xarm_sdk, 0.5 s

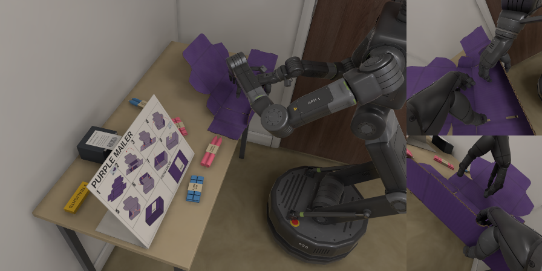R 450 -22 788, 20 11 -97, 93 29 22, 58, tips 15 9 124, 21 82 125, 4 81 123, -13 79 122, -28 80 109. L 505 69 872, 0 1 -100, -31 95 1, 78, tips 15 -1 125, 21 -93 126, 4 -93 125, -12 -93 121, -27 -91 108. Base. Camera 92 1179 1769, 33 -62 -71, -88 -48 1
right.set_servo_cartesian([450.4, -21.8, 788.3, 167.2, -2.6, 108.0])
right.set_gripper_position(516)
right.move_thumb(15.5, 8.6, 124.3)
right.move_index(20.8, 82.5, 125.4)
right.move_middle(3.9, 81.3, 123.2)
right.move_ring(-12.5, 78.6, 122.1)
right.move_little(-27.5, 79.8, 109.0)
left.set_servo_cartesian([505.0, 69.1, 871.8, 179.2, 0.2, -161.7])
left.set_gripper_position(686)
left.move_thumb(15.3, -0.6, 124.6)
left.move_index(21.3, -92.8, 125.5)
left.move_middle(4.0, -93.3, 125.3)
left.move_ring(-12.5, -93.2, 121.5)
left.move_little(-26.7, -91.4, 108.3)
base.move(0.0, 0.0, 0.0)

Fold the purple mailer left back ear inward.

right.set_servo_cartesian([447.3, -23.0, 774.9, 169.8, -2.9, 107.7])
right.set_gripper_position(496)
right.move_thumb(15.4, 11.3, 124.4)
right.move_index(20.9, 83.4, 125.5)
right.move_middle(3.9, 79.9, 125.2)
right.move_ring(-12.6, 77.6, 122.0)
left.set_servo_cartesian([496.4, 173.7, 903.2, 181.5, -16.3, -133.9])
left.set_gripper_position(690)
left.move_thumb(15.4, -0.7, 124.8)
left.move_index(21.1, -92.5, 125.5)
left.move_middle(3.9, -93.1, 125.5)
left.move_ring(-12.5, -94.0, 121.5)
left.move_little(-27.5, -94.3, 107.3)
base.move(0.1, 0.0, 0.0)
